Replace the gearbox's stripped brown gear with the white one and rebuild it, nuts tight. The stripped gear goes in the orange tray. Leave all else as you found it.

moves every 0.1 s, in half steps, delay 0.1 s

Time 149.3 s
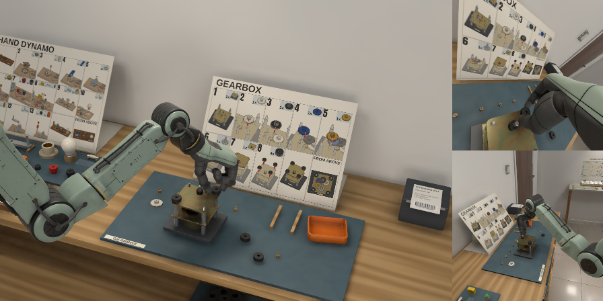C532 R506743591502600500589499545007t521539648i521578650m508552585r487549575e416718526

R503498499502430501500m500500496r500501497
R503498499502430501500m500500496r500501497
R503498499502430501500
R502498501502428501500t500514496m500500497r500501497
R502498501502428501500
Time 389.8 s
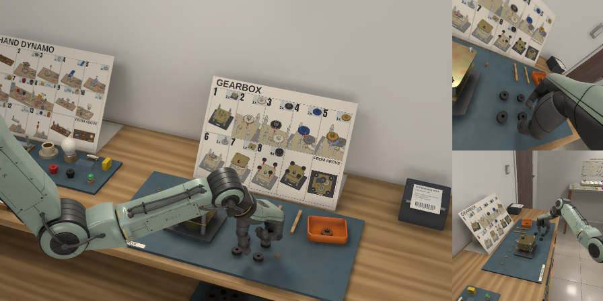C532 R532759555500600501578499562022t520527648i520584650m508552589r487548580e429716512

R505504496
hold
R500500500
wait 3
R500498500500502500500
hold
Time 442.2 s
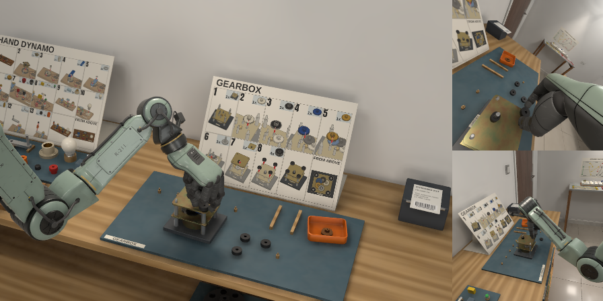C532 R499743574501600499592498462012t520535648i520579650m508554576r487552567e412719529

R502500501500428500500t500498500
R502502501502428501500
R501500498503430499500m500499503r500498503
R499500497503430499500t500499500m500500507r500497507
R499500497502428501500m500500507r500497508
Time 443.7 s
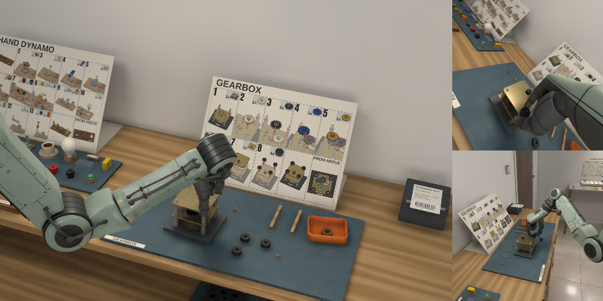C532 R500743574500600502489498599012t519534649i520578651m508552589r487549580e429715516

R500498500t501505498i501493498m500500498r500500498
R500498500499522502500t501510497i502488496m500499496r500500496
R498498496500562500500t501513497i502485496
R498498496501574498500t501513497i502487496m500500496r500500496
R498498499500574500500i502486496m500500496r500500497
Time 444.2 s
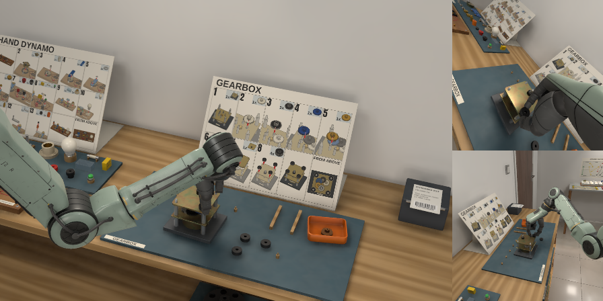C532 R500743574500600502495498600007t518537648i521576650m508551586r487549576e432714517

R498498499500574500500t504512497m500500496r500500497
R498498499500574500500m500500496r500501497
R498498499499574497500
R498498499499574497500m500500496r500501497
R497498501501574498500
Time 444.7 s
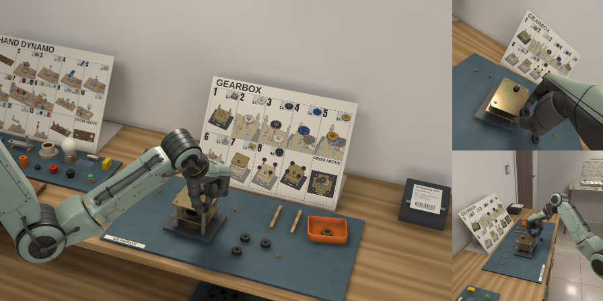C532 R500743574500600501561499579008t518537648i521576650m509552580r487550571e415721514

R497498501500572500500m500501498r500501497
R498498499498570499500
R497498501498570499500t505512497m500502499r500502499
R497498501498572499500
R498498499498574499500
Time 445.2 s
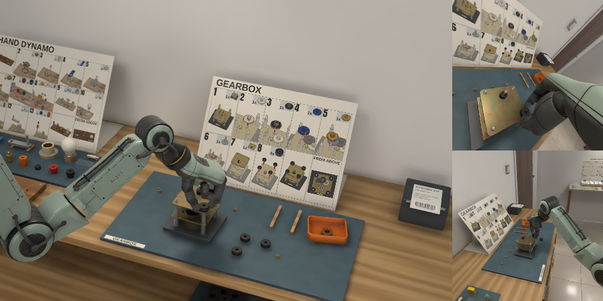C532 R499743574501600501597499523008t517537648i521576650m509553576r487552568e407723516

R500498500498576499500
R498498503498564499500t508512497
R497498505498534499500
hold
hold
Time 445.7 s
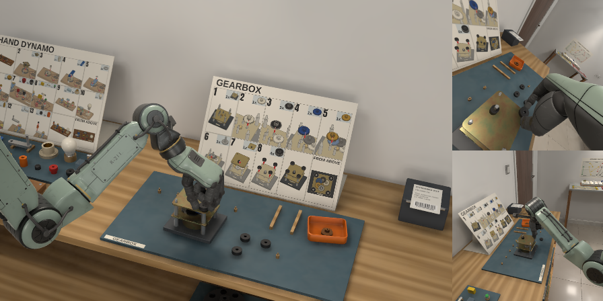C532 R499743573502600500596498473008t516537648i521575650m509554576r487552568e409721524

R500498504499526502500
R499500506499554502500t509513496i502488496
R499500509500564500500
R500498507500560500500
R501498505499536502500
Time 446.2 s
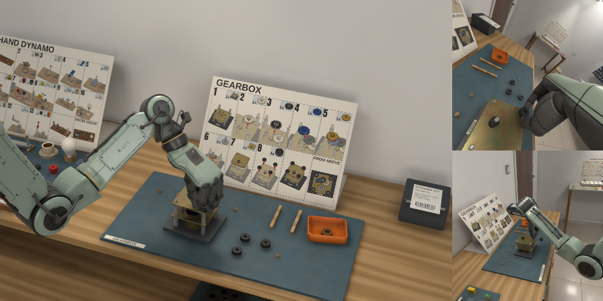C532 R499743573502600500579498439008t518537648i521576650m509554576r487552568e414718531

R502498504499512502500
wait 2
Rt507510498i501491498
Rt502503499i500497499
Rt500499500i500501500
hold
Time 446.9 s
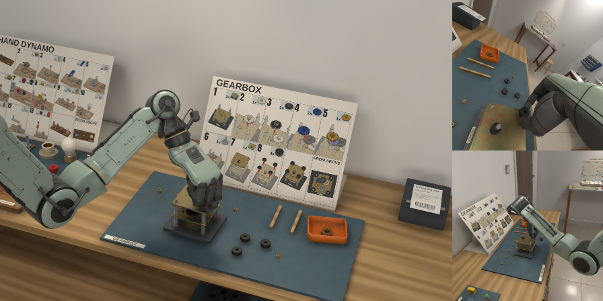C532 R499743573501600499572499431009t517536648i521576650m509554576r487552568e417716535

Rt500499500
Ri500500499
Rt501498500i500501500
Ri500502500
Ri500501500
Rt501499500m500499504r500498504
R500498500t501498500i499501500m500500507r500499506
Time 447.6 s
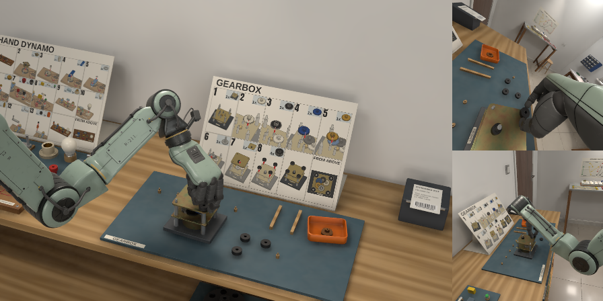C532 R499743574501600499572499431014t518533648i521579649m509554576r487552568e417715535

R500490500t501498501i499502501m499500507r500499506
R500480500t501497501i499504501m499501505r500499506
R504478500500494500500t501496500i499504500m500500503r500498505
R512480500500488500500t501497500m500500503r500498504
R522486499500476500500m500500503
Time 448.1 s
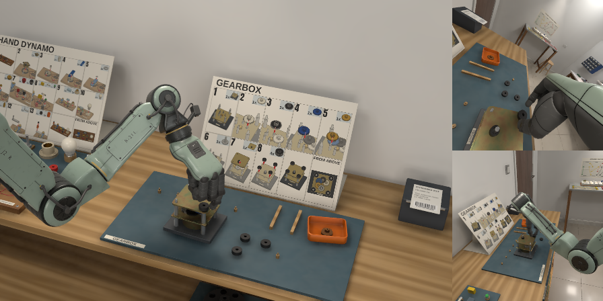C532 R500739574501600499575499433021t519529648i520584650m508553585r487549578e418715535

R532492498500466500500i500501500
R540498496500456500500m500500502r500500501
R546504497501448498500
R544514496501446498500m500499502
R539524497501444498500
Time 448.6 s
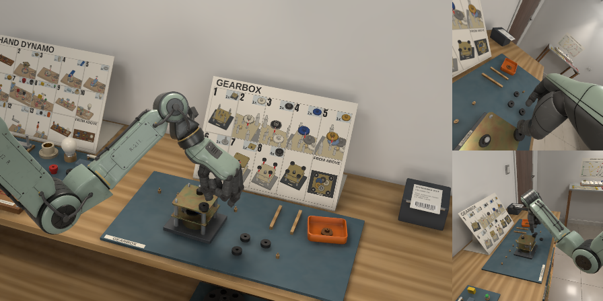C532 R511738573501600499594499467022t520527649i520585650m508553588r487548580e419716531

R536534498501444498500
R532542498503444499500
R529544498503444499500
R527544497503446499500
R527544497503448499500
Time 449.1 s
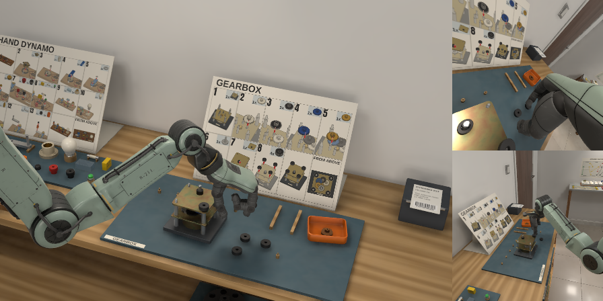C532 R520748573501600500598499521022t520527649i520585650m508552589r487548580e420718522

R524542498501448498500
R522536499501456498500
R517528499503466499500
R510520499503476499500
R505512499500486500500
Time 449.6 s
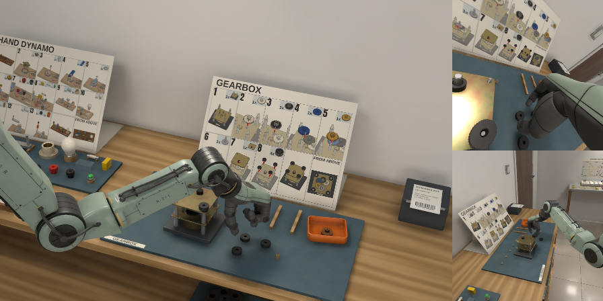C532 R526758572501600501582499558022t520527649i520585650m508552589r487548580e425717518

R503504499500494500500
hold
hold
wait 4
R497506501t500503500i500497500
R496514500i500498500
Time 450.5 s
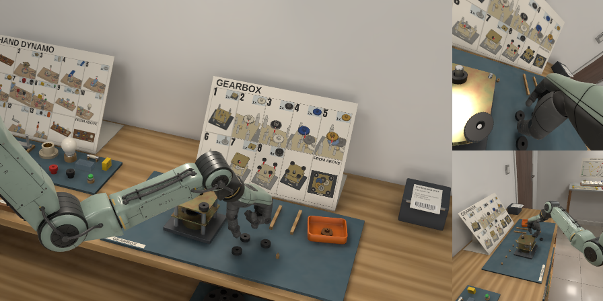C532 R526759572501600501579498561022t520527649i520585650m508552589r487548580e426717518

R497520498t500507499i500493499m500500498r500500498
R498522499t500501500i500498500m499500500r499500500
R500520500t500503499i500496499m499500500r500500499
R500516500t500498501i500501501m500500501r500500501
hold
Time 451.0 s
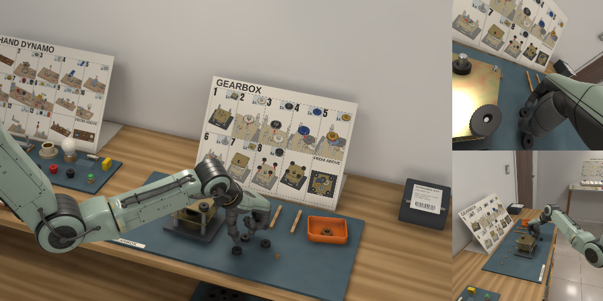C532 R526764572501600501579499561015t520532648i520581650m507552589r486548579e425717517

R500502500
Rt500502500i500497500
Rt500506500i501494500
Rt500503499i500496499
Rt500507498i501492498m500500499r500500499
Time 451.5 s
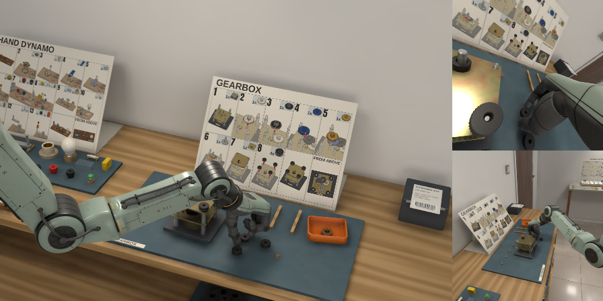C532 R526765572501600501579498561012t520534649i521578651m508552589r487548580e425717517

Rt500502499i500496499m500500501r500501500
Rt500508498i501492498m500500498r500500498
Rt501513497i502487497m500500496r500500496
Rt501515496i502485496
Rm500500496r500500497
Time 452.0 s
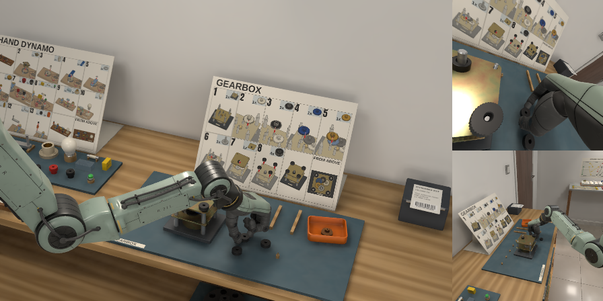C532 R526765572501600501579498561009t520536648i521575650m508552586r487549576e425717517

R500496500m500500496r500500497
R500490500m500500496r500500497
R500484500m500500496r500501497
R500482500m500500496r500501497
R500480500
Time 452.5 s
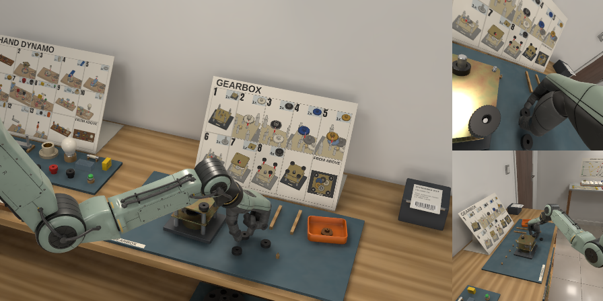C532 R526763572501600501579498561009t520536648i521575650m508552580r487549572e425717517

R500478500m500501497r500501497
R500482500
R500486500
Rm500501499r500501499
hold
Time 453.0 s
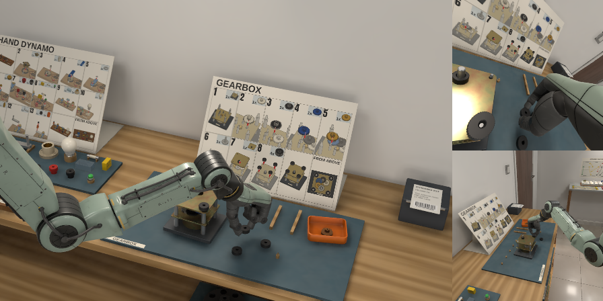C532 R526758572501600501579498561009t520536648i521575650m508554576r486550568e426717517

hold
R494492506500502500500
R487482511500508500500
R474468517500514500500
R460454528500518500500
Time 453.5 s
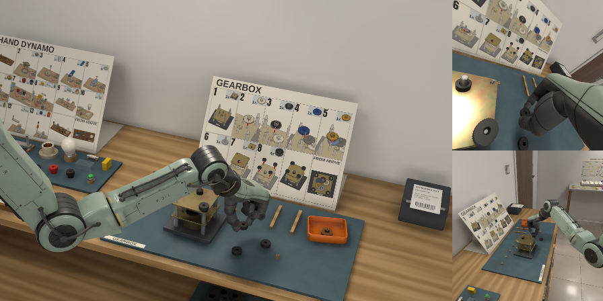C532 R524756574501600501582498558009t520536648i521575650m508554576r486551568e425717518

R447440538500526500500
R436430546499532502500
R427432552499532502500
R422444556499532502500
R423462555499532502500
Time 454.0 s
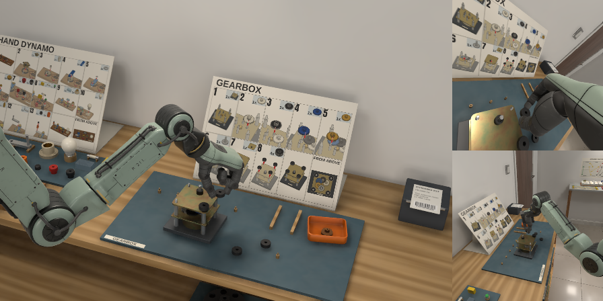C532 R507738586502600501594498534009t520536648i521575650m508554576r486551568e417719524

R430480551499528502500
R439502543499522502500
R451518536500520500500
R467522525500514500500
R481516512499506502500
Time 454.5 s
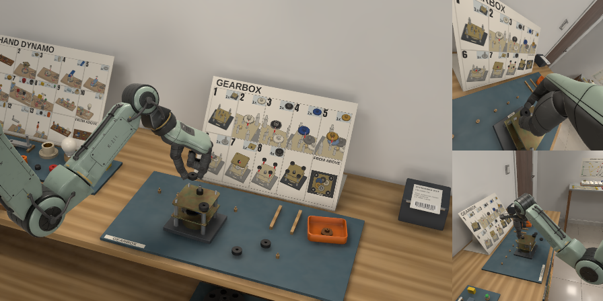C532 R491737598502600501599498511009t520536648i521575650m508554576r486551568e410719531

R492508505499502502500
hold
R500500500
hold
hold
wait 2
